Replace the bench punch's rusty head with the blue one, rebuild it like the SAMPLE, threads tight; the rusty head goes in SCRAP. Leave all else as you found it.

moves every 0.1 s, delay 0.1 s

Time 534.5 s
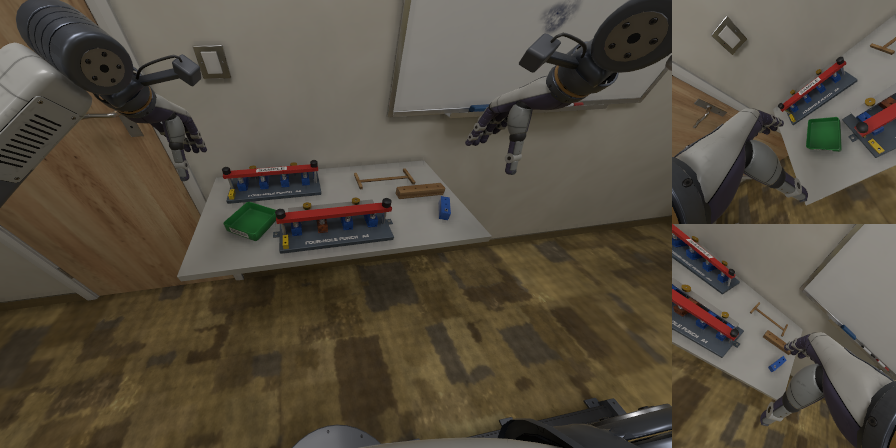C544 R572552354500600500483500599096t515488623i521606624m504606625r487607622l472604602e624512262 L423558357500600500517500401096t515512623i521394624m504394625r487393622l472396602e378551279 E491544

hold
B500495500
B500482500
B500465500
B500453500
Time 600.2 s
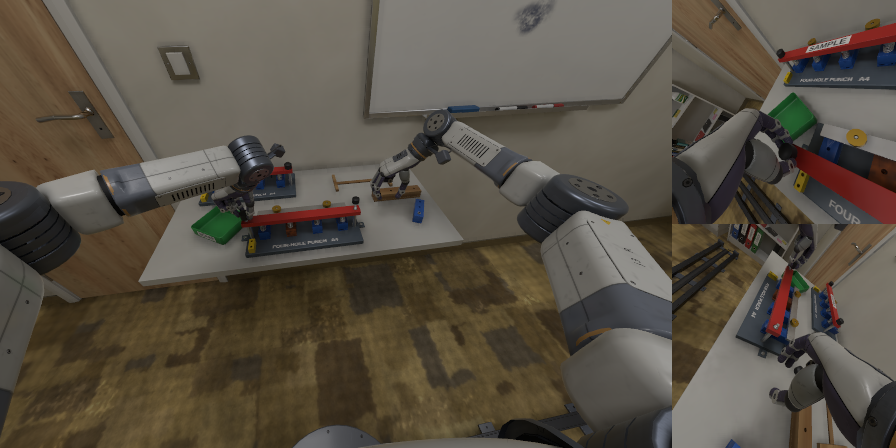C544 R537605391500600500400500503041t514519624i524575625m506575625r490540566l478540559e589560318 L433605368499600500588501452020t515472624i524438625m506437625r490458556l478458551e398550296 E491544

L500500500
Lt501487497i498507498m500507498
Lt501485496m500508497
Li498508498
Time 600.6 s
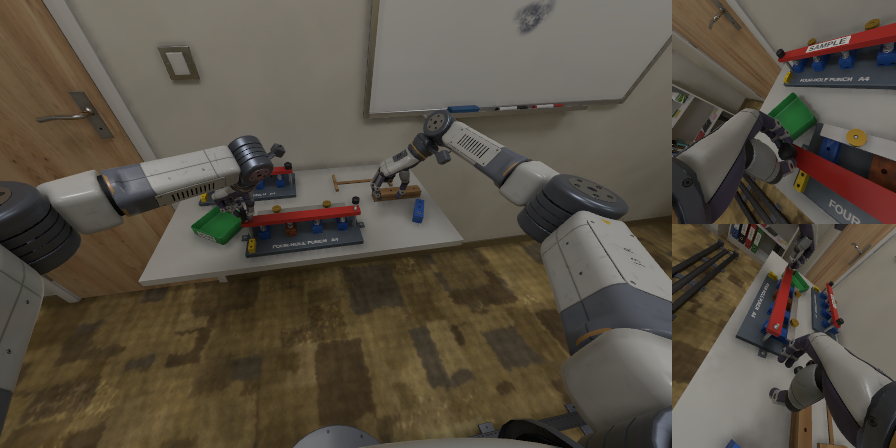C544 R537605391500600500400500503041t514519624i524575625m506575625r490540566l478540559e589560318 L434605368499600500588500452020t515472624i524438625m506436625r490458556l478458551e399550296 E491544

Lt501486496m500508497
L500497500t501487497
L500494500i499507498m500507498
L499489499501504500500t501488497
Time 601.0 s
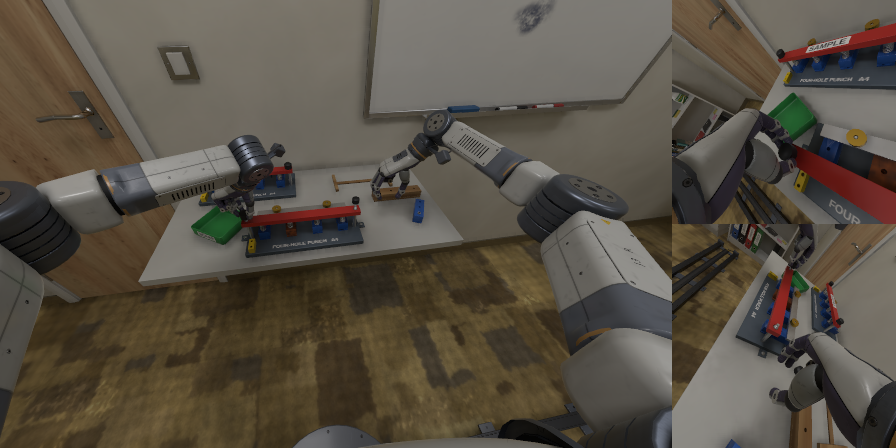C544 R537605391500600500400500503041t514519624i524575625m506575625r490540566l478540559e589560318 L434604368499600500588500452020t515472624i523438626m506437625r490458556l478458551e399550296 E491544

L497487498500508500500t501489497i499506498m500506498
L494489495500517500500t501490498m500505498e480491486
L491493493500526500500t501491498i499505498e471493479
L488496491500533500500e464497472
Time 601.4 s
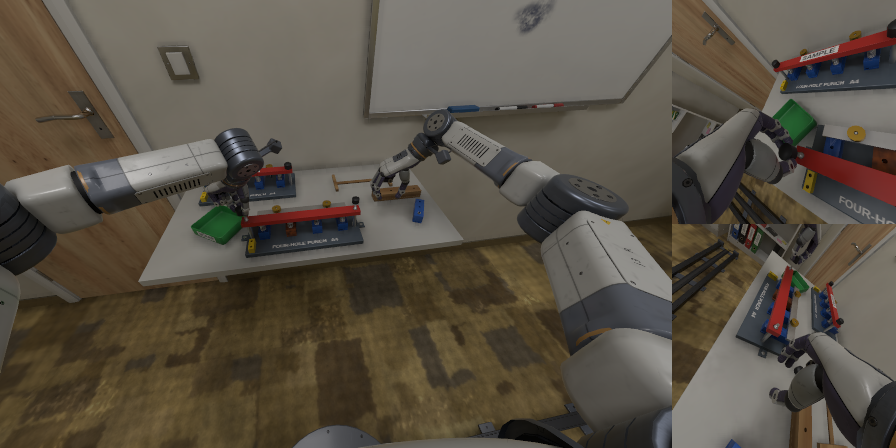C544 R537605391500600500400500503041t514519624i524575625m506575625r490540566l478540559e589560318 L432599366499600500578501438020t515472624i524438625m506437625r490458556l478458551e394547293 E491544

L487499490500537499500t501492498i499504499m500504498e463500468
L487503490500538499500t501490498i499505499m500505498
L487509490500537500500t501487497i499506499m500506498
L488522491500535500500t501485496i499508498m500507497
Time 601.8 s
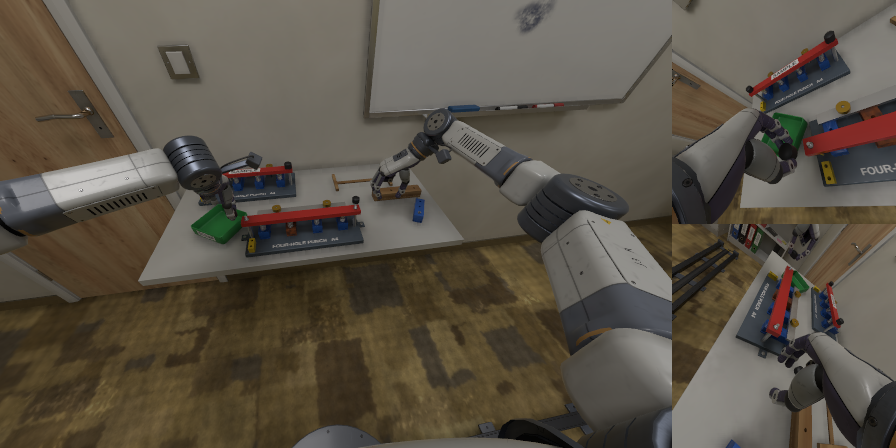C544 R537605391500600500400500503041t514519624i524575625m506575625r490540566l478540559e589560318 L427599363500600500537500407020t515472624i524438626m506437625r490458556l478458551e380546280 E491544

L489536492500532500500t501486496
L490548493500527500500t500488497i499507498m499506498e486518482
L491554494500523500500t500490497i499506498
L493549495500518500500t500491498i499505498m500505498
